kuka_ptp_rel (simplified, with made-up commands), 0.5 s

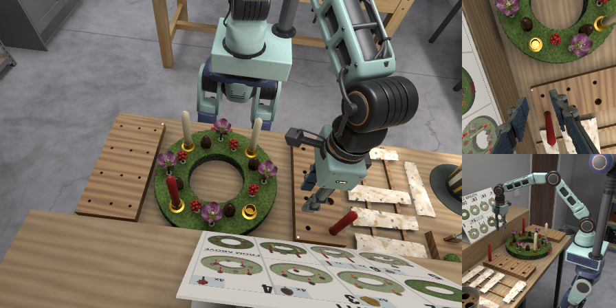R joints -12 38 11 74 -7 69 112, 583 186 194, 0 0 -100, -100 -2 0, 40. Torso joints 425. Base. Camera 853 7 716, -56 0 -83, -11 99 7

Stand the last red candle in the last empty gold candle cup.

PTP_REL {A1 -9.63, A2 9.52, A3 1.49, A4 -13.93, A5 -2.43, A6 4.94, A7 10.14}
